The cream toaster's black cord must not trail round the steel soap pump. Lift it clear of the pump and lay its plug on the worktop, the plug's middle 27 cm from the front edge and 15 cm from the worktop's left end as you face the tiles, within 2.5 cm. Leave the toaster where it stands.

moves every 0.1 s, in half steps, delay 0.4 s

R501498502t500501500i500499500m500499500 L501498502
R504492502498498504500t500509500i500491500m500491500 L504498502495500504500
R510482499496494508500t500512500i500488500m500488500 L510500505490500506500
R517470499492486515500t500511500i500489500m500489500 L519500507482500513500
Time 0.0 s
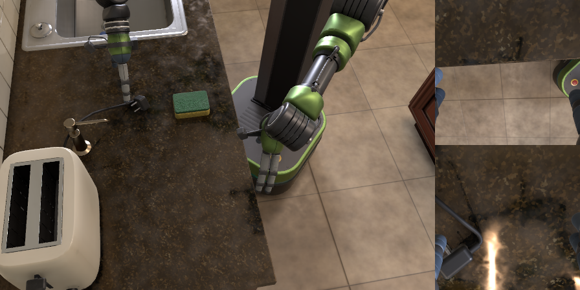C558 R442715434492599486472512595126t500425646i512574647m488574647e501656522 L535719372489599489501511599126t500575645i512426647m488426647e584647435

R524460498487480522500t500510499i500490499m500490499 L526500509474500519500
R530456498484476527500t500511500i500489500m500489500 L530500511468500524500
R534454497482474528500t500511500i500489500m500489500 L533500511462500527500
R534458497482472531500t500511500i500489500m500489500 L535498510461500528500
R533464496482472531500t500510500 L535500510459500529500
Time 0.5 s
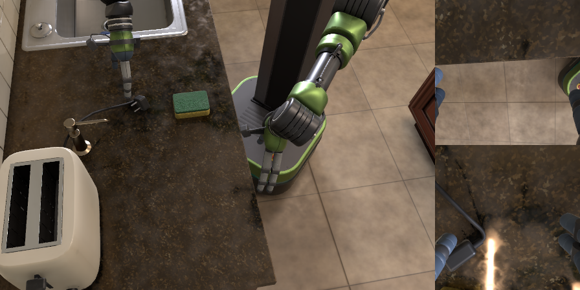C558 R444711434486597481465513593103t500439646i512559647m488559647e505657525 L537719373483597481500519598126t500575645i512426647m488426647e589651441

R532474494482472531500t500502500i500498500m500498500 L535500510459500529500
R532480494482472531500t500508500i500493500m500493500 L533502511461500528500
R533488496482472531500t500500499i500499500m500499500 L533502508462500527500
R534494497480470532500 L531502508462500527500
R533502496480470532500t500497500 L528502508467500523500
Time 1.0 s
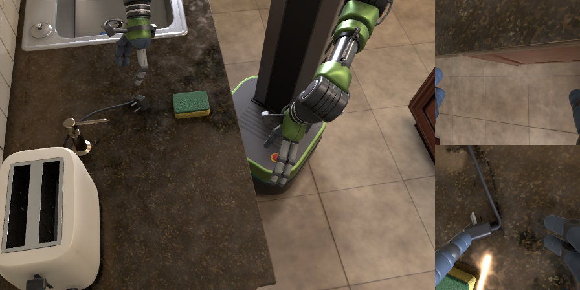C558 R451703432471589465444514582075t500454646i512546647m488546647e513659533 L544719374465582456493545589126t500575645i512426647m488426647e601658461

R531508497480472532500 L522502507473500518500
R531516497482472531500 L515500506483500511500
R530522495483472530500 L508500504490498506500
R527524495484474527500
R523524496487480524500
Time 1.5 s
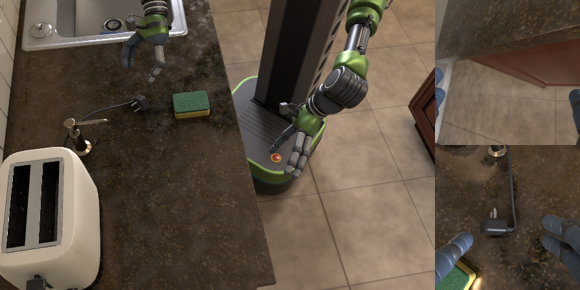C558 R457702430461574446426509566073t500454645i512544647m488544647e519659541 L550719375452561438484564575126t500575645i512426647m488426647e608659477

R517518499490486516500 L501500502500500500500
R508510501
hold
hold
hold
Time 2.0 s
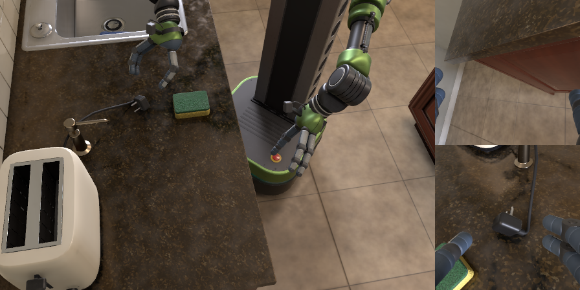C558 R463706429458560432415501552074t500454646i512544647m488544647e522659545 L550719375451557434481567572126t500575645i512426647m488426647e609659479

hold
R501498502
L500496503
R503498503
R503498503
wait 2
R492512488498504501500t500505500i500495500m500495500
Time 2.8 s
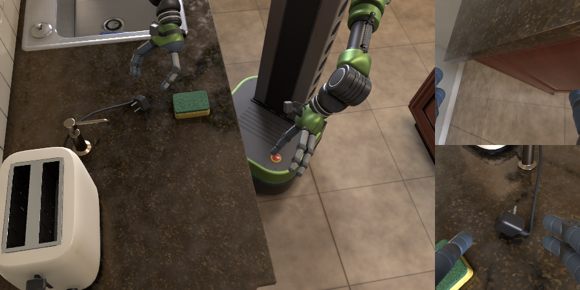C558 R463707429459559431414500551074t500454646i512544647m488544647e522659545 L550719375451557435481567572126t500575645i512426647m488426647e609659479

R485528476498506501500
R477544464498508501500t500505500i500495500m500495500
R476548463t500503500 L501500502
R480546467t500514498i500490499m500490499
R485536476t500505500i500496500m500496500
